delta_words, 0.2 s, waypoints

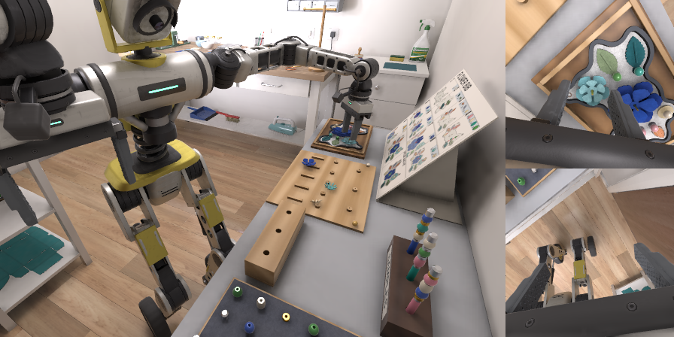R -226 220 272, 0 100 0, -73 0 -68, 110. L 332 400 818, -3 100 -1, -17 0 98, 50. Base. Camera 457, 0 56 83, 100 0 0

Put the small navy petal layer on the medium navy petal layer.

R right 0 L left 34 up 13 near 28 ccw 4 open 1
